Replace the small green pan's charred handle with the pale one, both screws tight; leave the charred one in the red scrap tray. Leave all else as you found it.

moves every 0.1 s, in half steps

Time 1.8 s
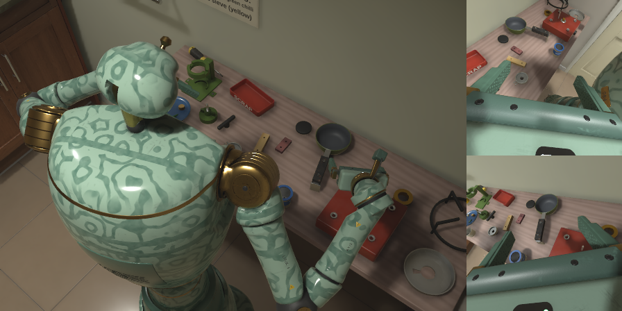C553 R571763437501554584599510492110e527767344 L462756481582554482477502403110e349750481

hold
B500500496
B501499487
B502497474
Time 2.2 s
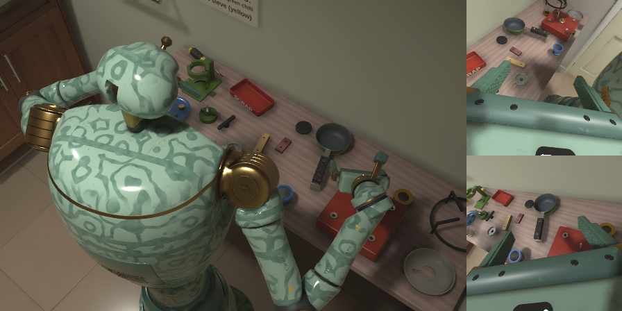C553 R572763434503554584599510490110e527767343 L464756481582553480475502403110e351750483

B503495461
B503494450
B504494440
B504493432
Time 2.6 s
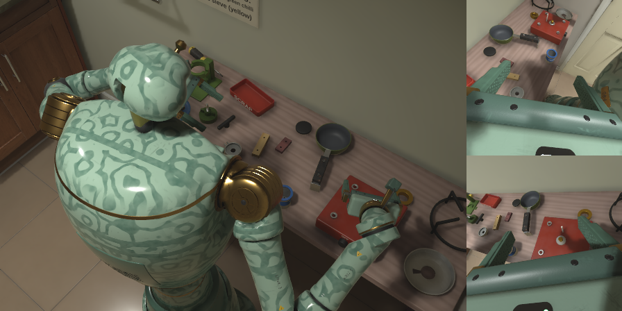C553 R578763414516554583596510475110e521767332 L479756477578554467460502408110e366750495

B505492426
B505491422
B505491421
B505492423
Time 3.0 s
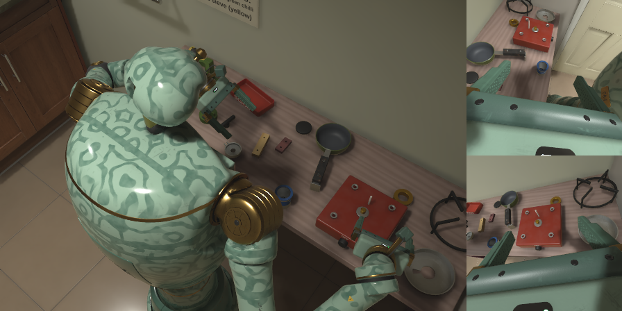C553 R583763384534554577588510454110e508767317 L500756467568554450440502420110e393750511

B505492427
B504493433
B504493441
B503495451
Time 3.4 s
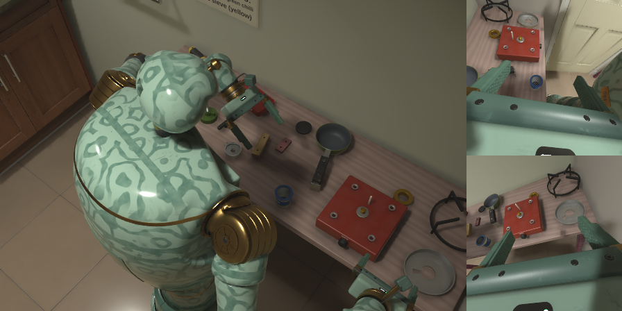C553 R581763359548554569578510438110e493767307 L515756456558554438426502432110e420750519

B503496463
B502497475
B501499488
hold
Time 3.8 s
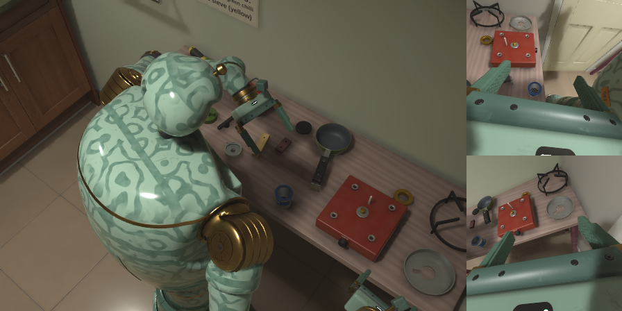C553 R579763351552554566574511433110e487767303 L520756452554554435422502437110e431750521

hold
hold
hold
hold
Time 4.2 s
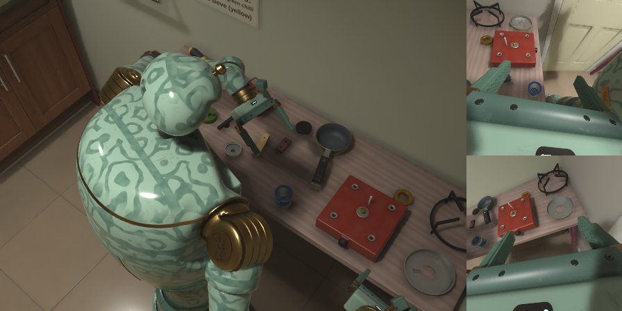C553 R579763351552554566574510433110e487767303 L520756452554554435422502437110e431750521

hold
hold
R500498500
L500504500
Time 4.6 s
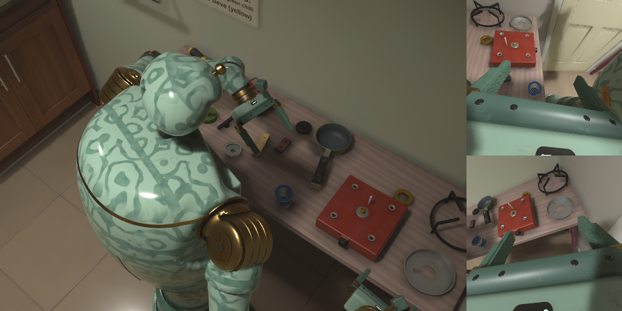C553 R579763351552554566574510433110e487767303 L520756452554554435422502437110e431750521

Re506508496 L500512500e501508503
R498498499e508516495 L500518500e502516505
Re514520492 L500524500e502524505
Re516520491 L500528500e502528505
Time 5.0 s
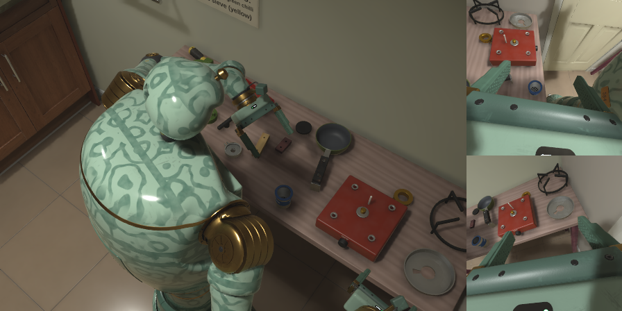C553 R579763351552554566574510433110e489770302 L520760452554554435422502437110e431753522

R500498500e519524490 L500534500e502534505
Re521526489 L500538500e504538506
Re521528489 L500540500e504540506
Re523528490 L500542500e502542505
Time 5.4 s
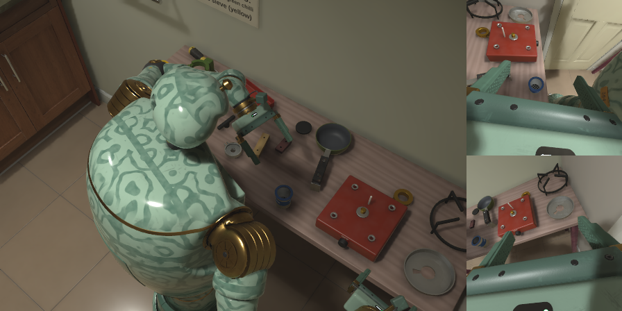C553 R579763351552554566574510433110e493775300 L520769452554554435422502437110e431761523

Re523528490 L498542499e502542505
Re525528490 L498542499e504542506
Re525528490 L500538500e506542507
Re524526492 L500536500e506540507
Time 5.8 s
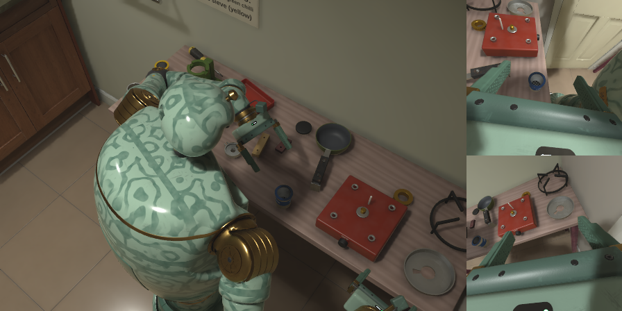C553 R579763351552554566574510433110e498781298 L520778452554554435422502437110e432770524

R500500500e522522493 L500532500e504536506
Re517518494 L500528500e504530506
Re515514495 L498522499e503524503
R500502500e510512497 L498516499e501518503
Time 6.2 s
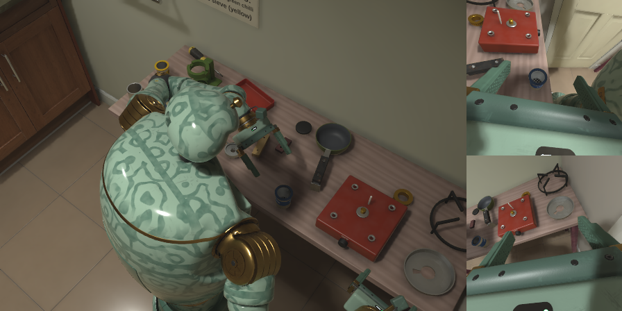C553 R579763351552554566574510433110e503785297 L520783452554554435422502437110e433777525

Re504508500 L498510499e501512503
R500500500
hold
hold
hold
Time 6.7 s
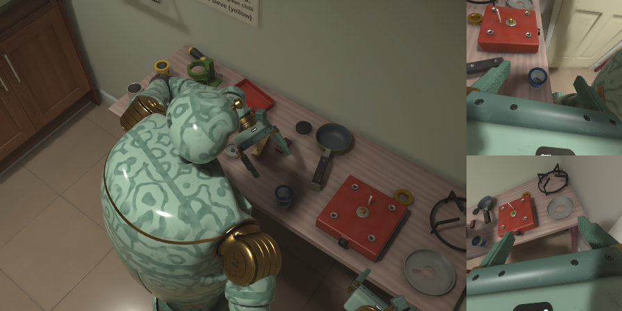C553 R579763351552554566574510433110e503785296 L520784452554554435422502437110e433778526

R503482510504494501460 L500500500477478527460
R509458521507486505460 L500500500456454554460
R518432537512478507460 L500500500446444567460
R522416549516472508485 L501500498446444567476
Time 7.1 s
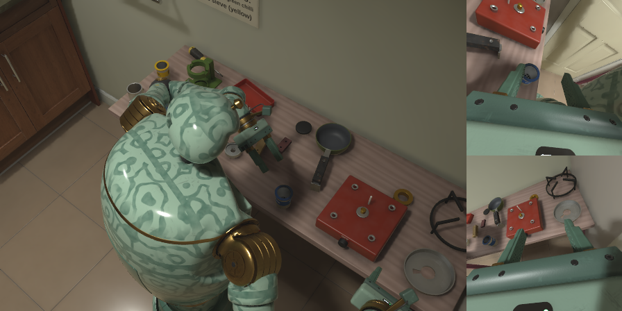C553 R581755355544552573579516441061e513781294 L520784452554554435446463424064e433782523

R524408559520468510500 L500500500444444568500
R522412564519468512500 L500500500444444566500
R521420568522470511500 L500500500446444567500
R518428571524472511500 L500500500446444567500
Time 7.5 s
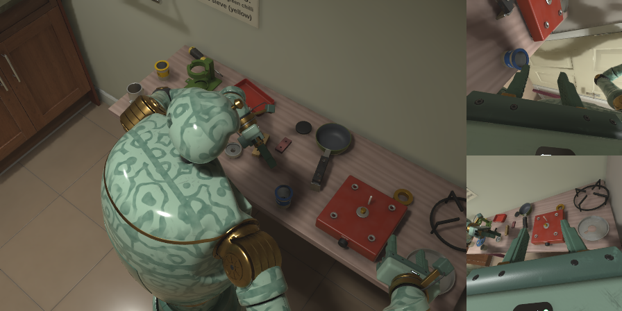C553 R586737368522544587588529463056e535768294 L520784452554554435505421439050e434788519

R515440572525472512500 L498500499444444566500
R510452573528474511500 L498500499444444566500
R503464570532478512500 L499498497444444568500
R498476566532480512500 L499500497448450563500
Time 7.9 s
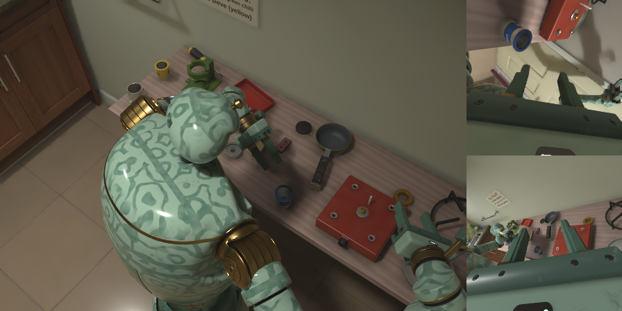C553 R588727383501528596590542487056e545759296 L520784452554553435561422487050e435794513

R493488564534480513500 L492504499462470537500
R485496561534482513500 L480506501474490507500
R478506558535486516500 L466508504474502490500
R473510558535488516500 L457508507470504484500
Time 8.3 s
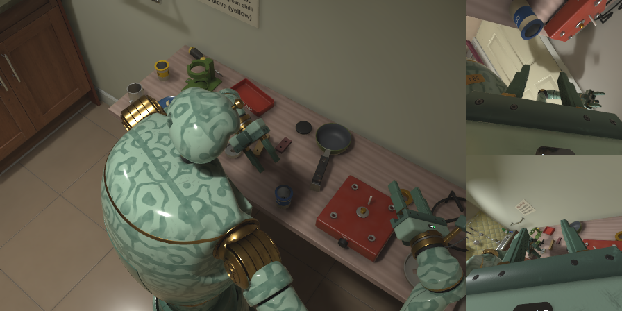C553 R585725396487504599585552509056e548761299 L516785452555544429571431513050e426799507

R470510568534488517500 L453502516465504484500e403514452
R469506580530488518500 L451492526463502486500e416506450
R468496593521490519500 L453476533461502489500e430502458
R465488600512490518500 L453462538462502492500e447500465
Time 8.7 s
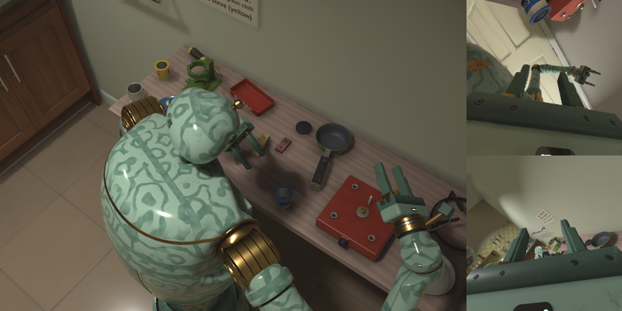C553 R579726412480482596576559527056e553769307 L506783457557519420565430530050e407800497

R464492604504492517500 L454452542462502492500
R463500606496492516500 L457448544460500493500
R466512605490492515500 L461448545458498497500
R468522604483490515500 L464450548460498499500
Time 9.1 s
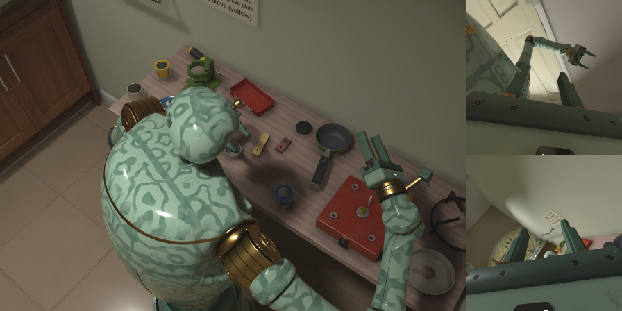C553 R572726435475480595566568531056e564768321 L497773467558493419562438549050e399800491

R471534596474490511500 L469452552460498499500
R475542587467490507500 L476452555460498499500
R481544566464490505500 L482448557459496501500
R485546544463490503500 L487446561460494504500e512514481
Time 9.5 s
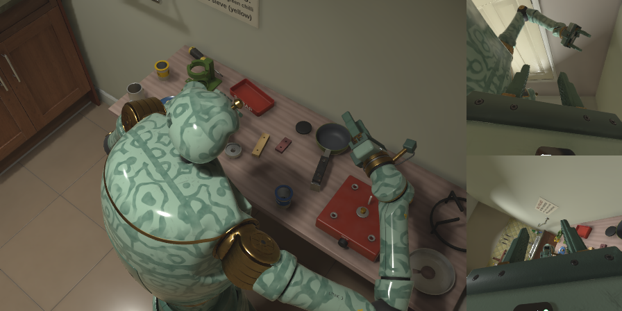C553 R566734453468498595559578521056e573760333 L491763478560471425560455566050e397801486

R490546520461492500500 L495446562462494505500
R492546503460492497500 L503446563462492505500
R496546488460492499500 L512450563461490506500
R497548473461492500500 L521452562463490507500
